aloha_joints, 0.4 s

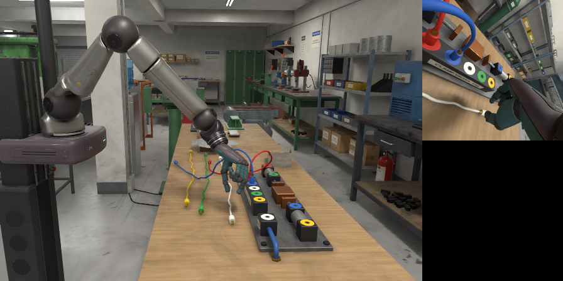R joints 29 54 34 94 79 -42 -102, 630 -121 83, -10 -34 -94, 97 -26 -1, 9, tips 15 30 124, 16 64 126, 7 44 75, -10 40 66, -22 39 60. Torso joints 770. Base. Camera 604 -1061 450, -4 97 -22, 100 5 1
[0.498, 0.938, 0.592, 1.638, 1.383, -0.736, -1.785, 0.10, 0.015, 0.030, 0.124, 0.016, 0.064, 0.126, 0.007, 0.044, 0.075, -0.010, 0.040, 0.066, -0.022, 0.039, 0.060, 0.770, 0.000, 0.000, 0.000]

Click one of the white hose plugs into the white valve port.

[0.473, 0.953, 0.517, 1.706, 1.082, -0.748, -1.804, 0.09, 0.015, 0.030, 0.124, 0.015, 0.064, 0.126, 0.007, 0.044, 0.075, -0.010, 0.040, 0.067, -0.021, 0.039, 0.060, 0.770, 0.000, 0.000, 0.000]
